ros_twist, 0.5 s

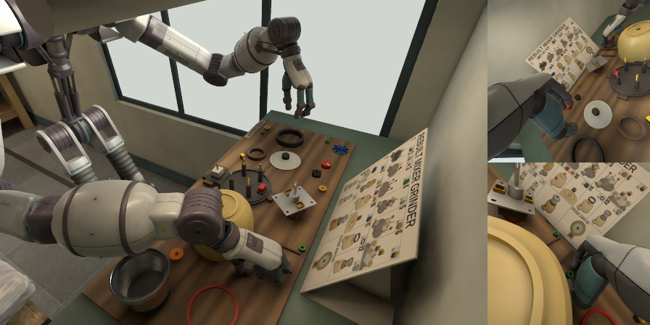R 879 -194 10, -1 0 -100, 94 35 0, 14, tips 24 34 133, 26 81 134, 8 54 93. L 747 305 193, -1 1 -100, -87 50 1, 41, tips 21 -27 153, 34 -88 154, 10 -89 154. Base. Camera 1026 -508 629, -40 67 -62, 87 50 -2

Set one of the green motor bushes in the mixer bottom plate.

right_twist: {linear: {x: -0.001, y: -0.001, z: 0.005}, angular: {x: 0.00, y: 0.00, z: 0.00}}
right_gripper: {position: 0.016}
right_thumb: {thumb_x: 0.000, thumb_y: 0.000, thumb_z: 0.000}
right_index: {index_x: -0.001, index_y: 0.006, index_z: 0.003}
right_middle: {middle_x: 0.000, middle_y: 0.000, middle_z: 0.000}
left_twist: {linear: {x: 0.000, y: 0.000, z: 0.000}, angular: {x: 0.00, y: 0.00, z: 0.00}}
left_gripper: {position: 0.041}
left_thumb: {thumb_x: 0.000, thumb_y: 0.000, thumb_z: 0.000}
left_index: {index_x: 0.000, index_y: 0.000, index_z: 0.000}
left_middle: {middle_x: 0.000, middle_y: 0.000, middle_z: 0.000}
cmd_vel: {linear: {x: 0.000, y: 0.000}, angular: {z: 0.000}}
